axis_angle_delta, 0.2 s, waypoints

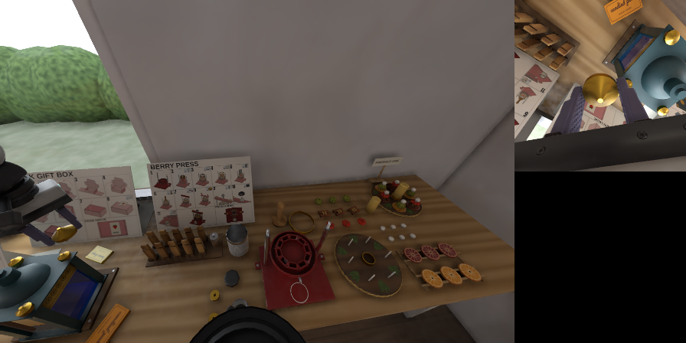R 541 427 304, 1 -1 -100, -77 64 -1, 42. Base. Head -7 39. Camera 255 -10 676, 77 -9 -63, -12 -99 0

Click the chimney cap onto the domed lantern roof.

position: -2.3 5.3 0.4; rotation: 0.10 -0.01 1.00 5.0; gripper: 3.2
base: 0.0 0.0 0.0
head: -0.1 0.0
